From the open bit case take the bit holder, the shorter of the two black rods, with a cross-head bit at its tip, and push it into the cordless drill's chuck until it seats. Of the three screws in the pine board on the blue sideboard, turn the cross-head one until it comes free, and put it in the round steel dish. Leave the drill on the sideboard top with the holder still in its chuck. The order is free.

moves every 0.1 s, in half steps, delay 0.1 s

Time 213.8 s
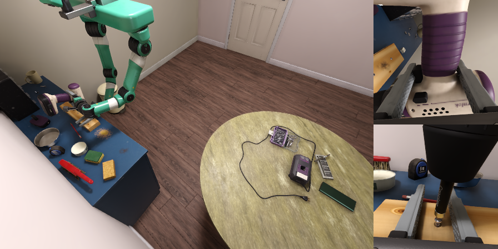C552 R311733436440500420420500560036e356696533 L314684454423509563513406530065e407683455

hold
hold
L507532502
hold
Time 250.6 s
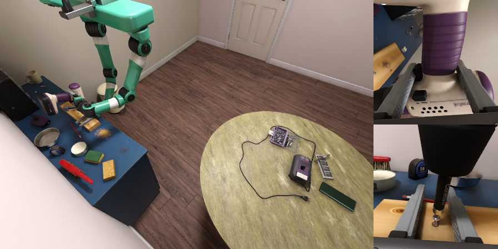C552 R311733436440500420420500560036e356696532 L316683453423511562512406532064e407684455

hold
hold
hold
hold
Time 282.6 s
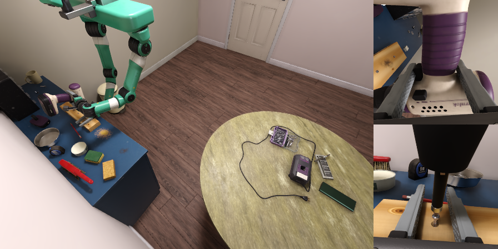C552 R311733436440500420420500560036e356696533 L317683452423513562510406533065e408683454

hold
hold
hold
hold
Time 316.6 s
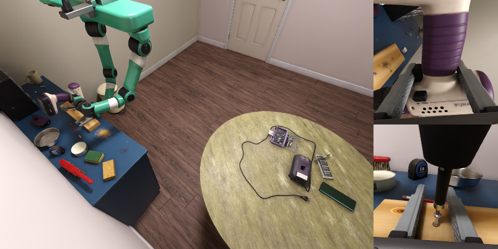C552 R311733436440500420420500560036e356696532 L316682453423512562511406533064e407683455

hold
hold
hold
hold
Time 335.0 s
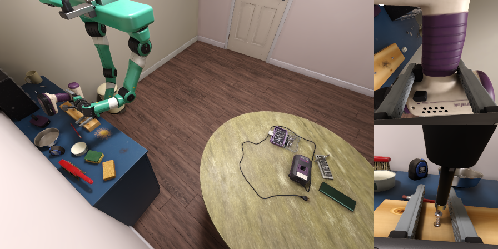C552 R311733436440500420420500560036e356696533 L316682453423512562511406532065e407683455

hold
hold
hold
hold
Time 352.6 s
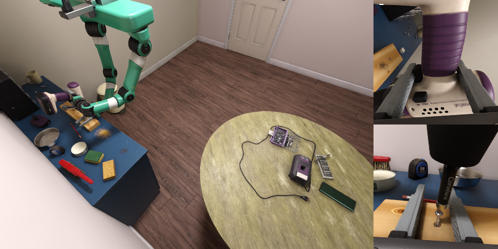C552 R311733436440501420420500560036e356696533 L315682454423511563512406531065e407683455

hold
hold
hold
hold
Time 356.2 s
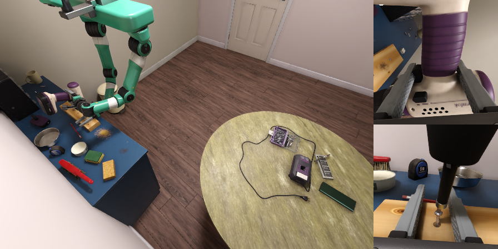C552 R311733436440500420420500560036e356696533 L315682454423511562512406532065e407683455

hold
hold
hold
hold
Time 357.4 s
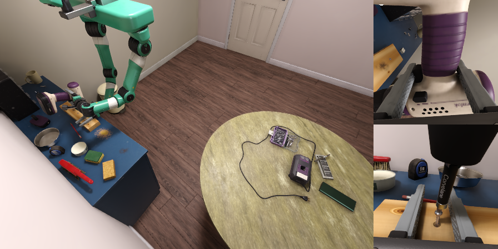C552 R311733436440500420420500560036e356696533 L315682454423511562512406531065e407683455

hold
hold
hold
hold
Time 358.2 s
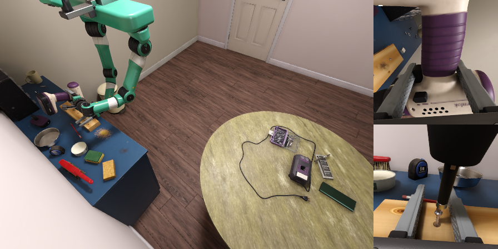C552 R311733436440500420420500560036e356696533 L315682454423511563512406531065e407683455

hold
hold
hold
hold
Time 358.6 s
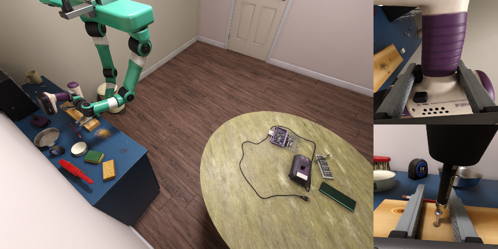C552 R311733436440500420420500560036e356696533 L315682454422511562512406532065e407683455

hold
hold
hold
hold
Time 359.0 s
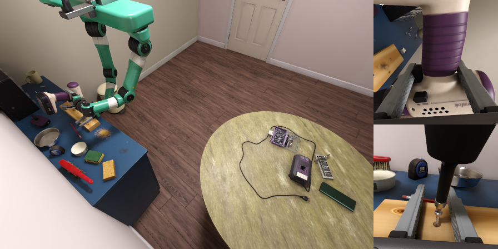C552 R311733436440500420420500560036e356696533 L315682454423512563512406532065e407683455

hold
hold
hold
hold
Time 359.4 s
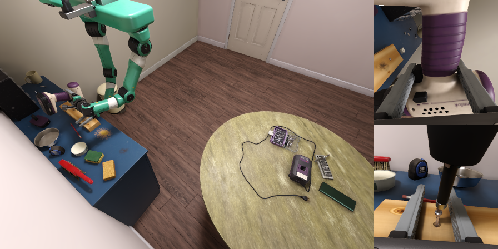C552 R311733436440500420420500560036e356696533 L315682454423511562512406532065e407683455

hold
hold
hold
hold
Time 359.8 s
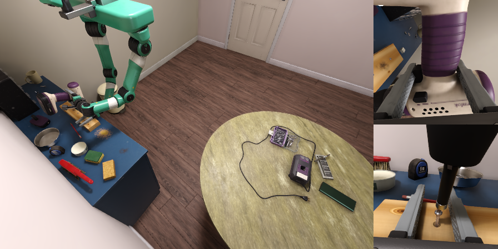C552 R311733436440501420420500560036e356696533 L315682454423511562512406532065e407683455

hold
hold
hold
hold
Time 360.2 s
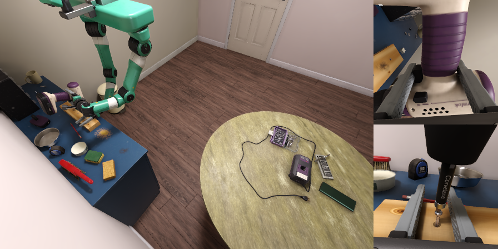C552 R311733436440501420420500560036e356696533 L315682454423511563512406531065e407683455

hold
hold
hold
L505534503
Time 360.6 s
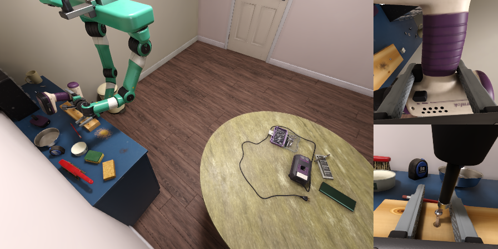C552 R311733436440501420420500560036e356696533 L315682454423511562512406531065e407683455

L505532503
hold
hold
hold
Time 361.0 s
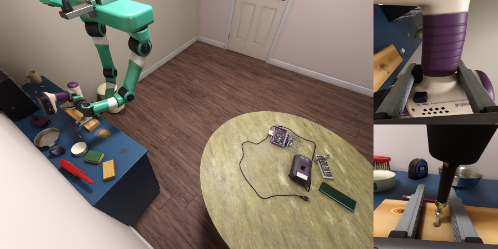C552 R311733436440501420420500560036e356696533 L315682454423511562512406531064e407683455

hold
hold
hold
hold
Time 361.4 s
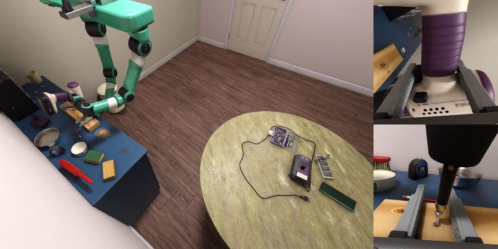C552 R311733436440500420420500560036e356696533 L314682454422511562513406532065e407683455

hold
hold
hold
hold
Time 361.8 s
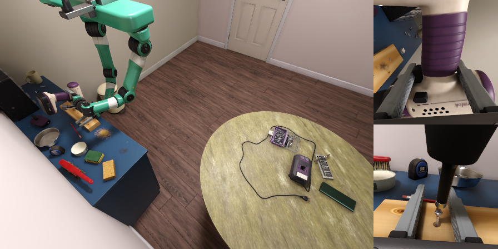C552 R311733436440500420420500560036e356696533 L314682454423511562512406532065e407683455

hold
hold
hold
hold
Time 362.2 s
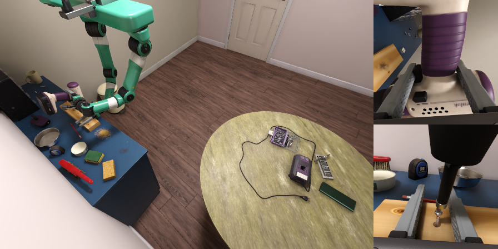C552 R311733436440500420420500560036e356696533 L315682454423511562512406532064e407683455

hold
hold
hold
hold
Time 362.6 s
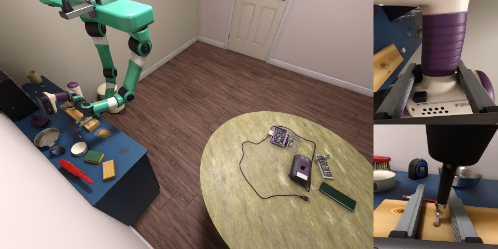C552 R311733436440500420420500560036e356696533 L315682454423511562512406531065e407683455

hold
hold
hold
hold
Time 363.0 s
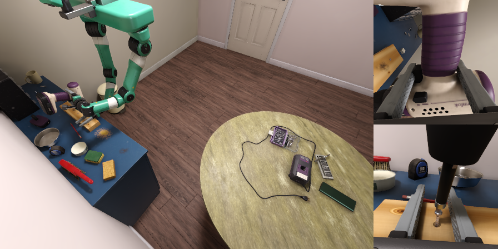C552 R311733436440500420420500560036e356696533 L315682454423511562512406532065e407683455

hold
hold
hold
hold
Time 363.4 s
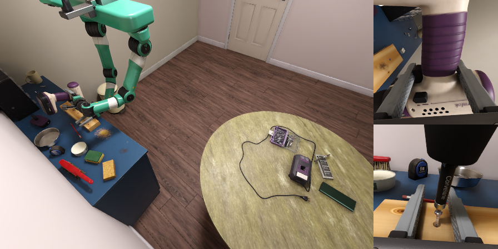C552 R311733436440500420420500560036e356696533 L315682454423511562512406531064e407683455

hold
hold
hold
hold
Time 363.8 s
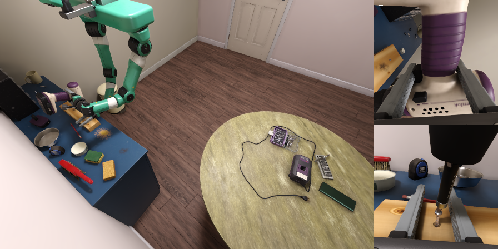C552 R311733436440500420420500560036e356696533 L315682454423511562512406532064e407683455

hold
hold
hold
hold
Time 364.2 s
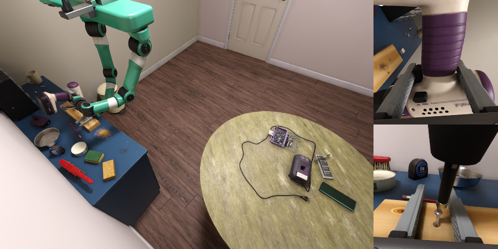C552 R311733436440500420420500560036e356696533 L314682454423511562512406532065e407683455

hold
hold
hold
hold
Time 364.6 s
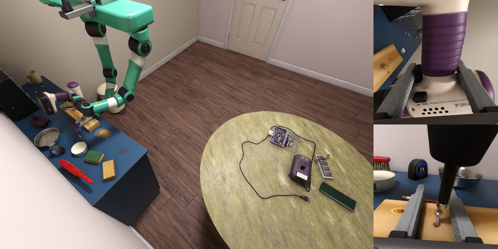C552 R311733436440500420420500560036e356696532 L314682454423511562512406532065e407683455

hold
hold
hold
hold
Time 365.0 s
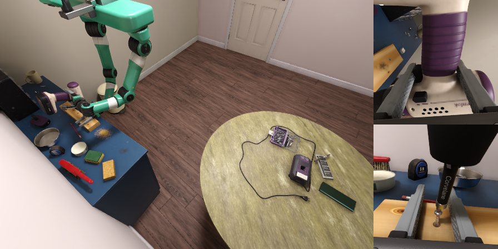C552 R311733436440500420420500560036e356696532 L314682454423511562512406532065e407683455

hold
hold
hold
hold
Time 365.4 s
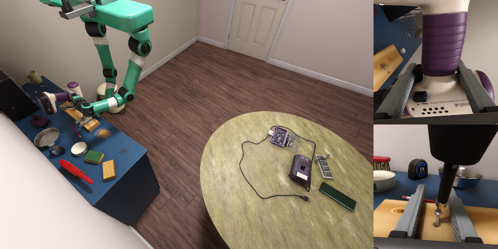C552 R311733436440500420420500560036e356696532 L315682454423512562512406532065e407683455

hold
hold
hold
hold
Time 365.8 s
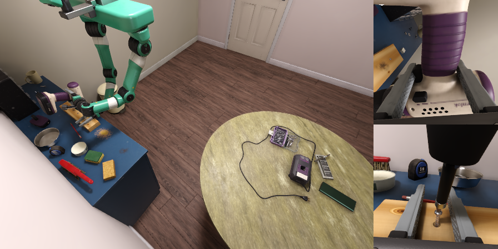C552 R311733436440500420420500560036e356696532 L315682454423511562512406532065e407683455

hold
hold
hold
hold
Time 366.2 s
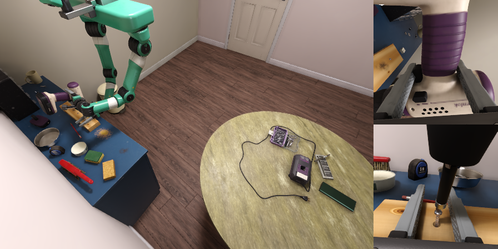C552 R311733436440500420420500560036e356696532 L314682454423511562512406531065e407683455

hold
hold
hold
hold
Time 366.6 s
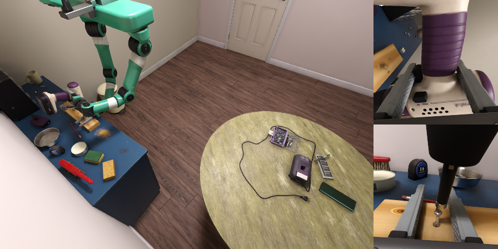C552 R311733436440500420420500560036e356696532 L314681454423511562512406532065e407683455

hold
hold
hold
hold
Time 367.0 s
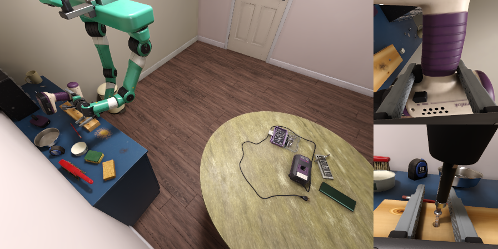C552 R311733436440501420420500560036e356696533 L314682454423511562512406531065e407683455

hold
hold
hold
hold
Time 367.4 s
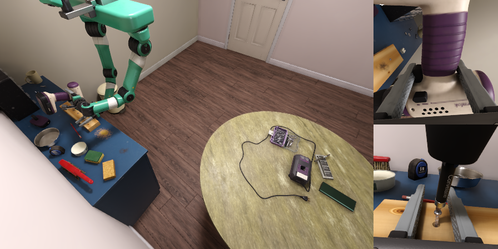C552 R311733436440500420420500560036e356696532 L315682454423511562512406532065e407683455

hold
hold
hold
hold
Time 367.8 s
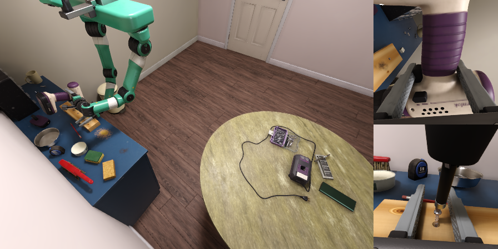C552 R311733436440500420420500560036e356696532 L314682454423511562512406531065e407683455

hold
hold
hold
hold
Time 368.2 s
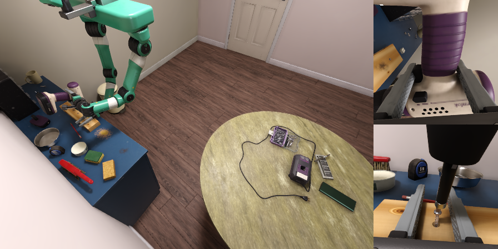C552 R311733436440500420420500560036e356696532 L314682454423511562512406532065e407683455

hold
hold
hold
hold
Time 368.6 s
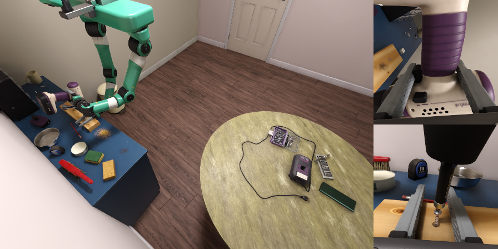C552 R311733436440500420420500560036e356696532 L314681454423511562512406531065e407683455

hold
hold
hold
hold
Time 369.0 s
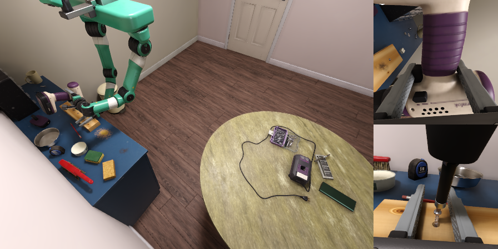C552 R311733436440500420420500560036e356696532 L315682454423511562512406531064e407683455

hold
hold
hold
hold
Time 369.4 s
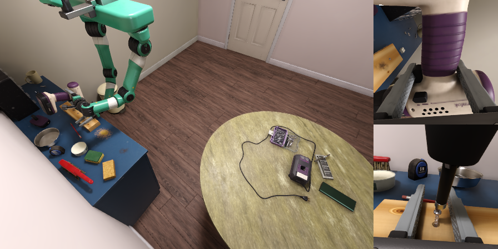C552 R311733436440500420420500560036e356696532 L314682454423511562512406531065e407683455

hold
hold
hold
hold
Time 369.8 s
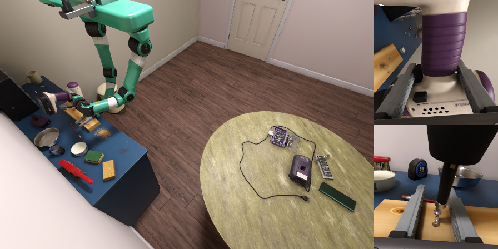C552 R311733436440500420420500560036e356696532 L314682454423511562512406532065e407683455

hold
hold
hold
hold
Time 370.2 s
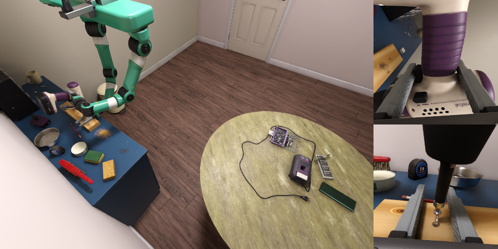C552 R311733436440500420420500560036e356696532 L314682454423511562512406531065e407683455

hold
hold
hold
hold
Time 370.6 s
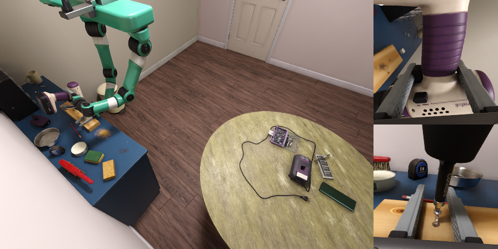C552 R311733436440500420420500560036e356696532 L314682454423511562512406531064e407683455

hold
L508532501
hold
hold
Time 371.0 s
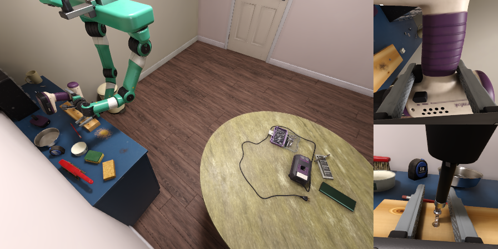C552 R311733436440500420420500560036e356696532 L315681454423511562512406532065e407683455

hold
hold
L506532501
hold
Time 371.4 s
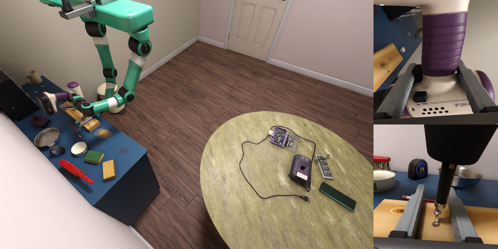C552 R311733436440500420420500560036e356696532 L315681454423511562512406532065e407683455

L506532501
hold
hold
hold
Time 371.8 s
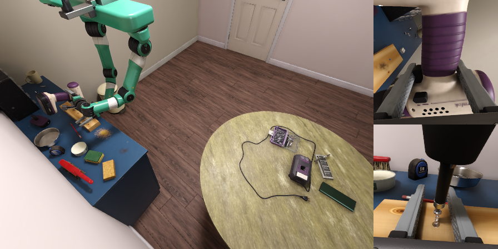C552 R311733436440500420420500560036e356696533 L315681454423510562512406531065e407683455

hold
hold
hold
hold
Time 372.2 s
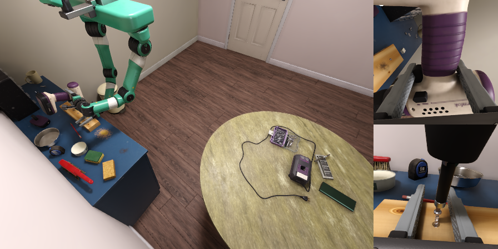C552 R311733436440500420420500560036e356696533 L315682454423511562512406532065e407683455

hold
hold
hold
hold
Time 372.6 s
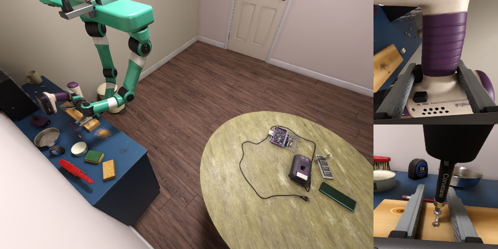C552 R311733436440500420420500560036e356696533 L315681454423511562512406532065e407683455

hold
hold
hold
hold
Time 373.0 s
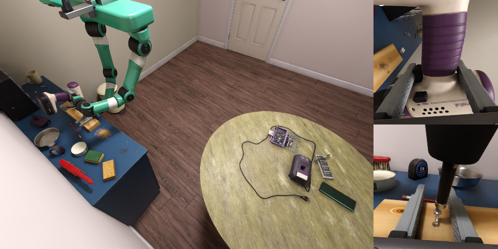C552 R311733436440500420420500560036e356696533 L315681454423511562512406531065e407683455

hold
hold
hold
hold
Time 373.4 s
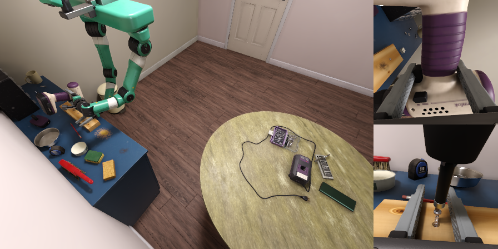C552 R311733436440500420420500560036e356696533 L315681454423511562512406531064e407683455

hold
hold
hold
hold
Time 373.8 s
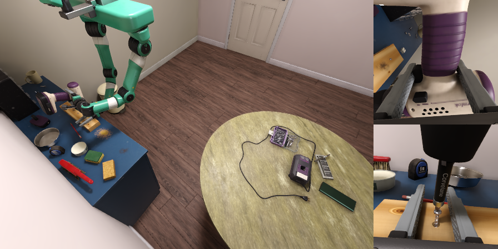C552 R311733436440500420420500560036e356696533 L315681454423511563512406532065e407683455

hold
hold
hold
hold
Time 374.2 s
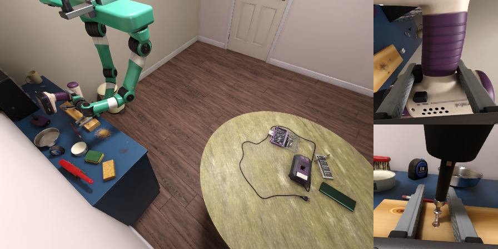C552 R311733436440500420420500560036e356696533 L315682454423511562512406531065e407683455

hold
hold
hold
hold
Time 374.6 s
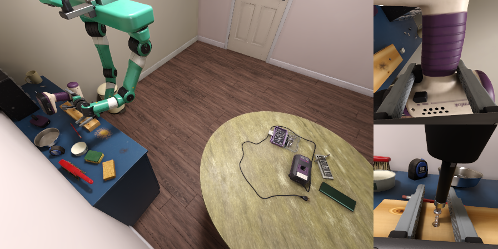C552 R311733436440500420420500560036e356696533 L315681454423511562512406532065e407683455

hold
hold
hold
hold
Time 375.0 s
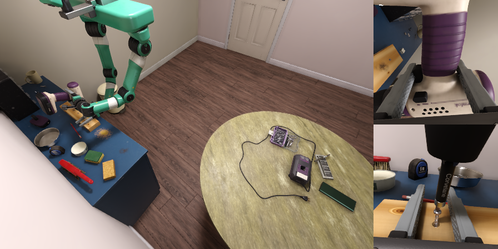C552 R311733436440500420420500560036e356696533 L315682454423511562512406531064e407683455

hold
hold
hold
hold
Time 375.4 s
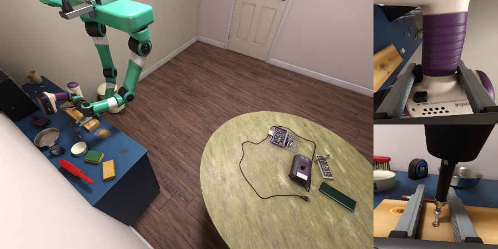C552 R311733436440500420420500560036e356696533 L315681454423511563512406531064e407683455

hold
hold
hold
hold
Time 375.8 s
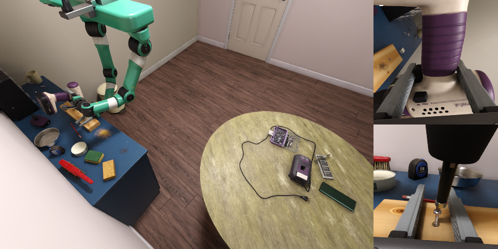C552 R311733436440500420420500560036e356696533 L315681454423511562512406531065e407683455

hold
hold
hold
hold
